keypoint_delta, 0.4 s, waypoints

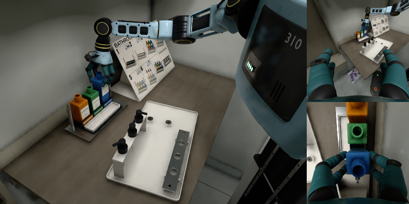R -201 499 749, -13 97 -22, -88 -1 47, 44, tips 19 -30 131, 19 31 131, -19 31 131, -19 -30 131. L 44 269 52, -43 37 82, 90 8 44, 112, tips 19 66 131, 19 -66 131, -19 -66 131, -19 66 131. Base. Camera 1506, 3 63 78, 100 -5 0

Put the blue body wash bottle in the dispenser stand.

R500512500486500506513500492t500515496i500476493m500476493r500524493 L500500500500500500500500500 B500500500
